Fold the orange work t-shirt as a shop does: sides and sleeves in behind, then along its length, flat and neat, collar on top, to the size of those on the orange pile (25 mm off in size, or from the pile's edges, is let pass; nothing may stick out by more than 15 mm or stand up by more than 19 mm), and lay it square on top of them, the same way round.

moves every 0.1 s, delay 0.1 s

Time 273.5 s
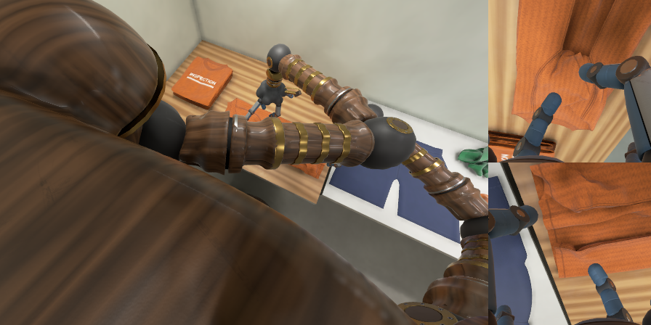C570 R598684330499600500490500599091t500439679i646500657m500549679r354500657e649607239 L528672381500600500553500415039t500530679i646500658m500471679r354500658e567577288 E538570

R499496496500495500500t500511500m500488500
R500492491500488500500t500511500m500495500
R501490488500485499500t500512500m500495500
R501491487500484500500t500512500
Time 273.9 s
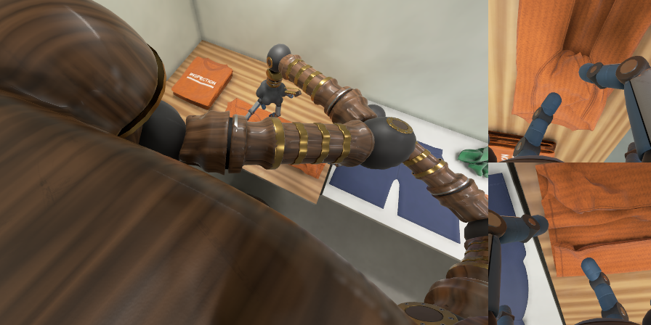C570 R599682328499600500481500598063t500454679i646500657m500536679r354500657e650605237 L528672381500600500553500415039t500530679i646500658m500471679r354500658e567577287 E538570

R502491487500485500500t500505500m500498499
R502492487500485500500t500506497i497500503m500487495r503500502
R502493486500485500500t500503500i500500501m500499500r501500500e507487491
R503494486499486500500t500504499i499500501m500495498r501500500
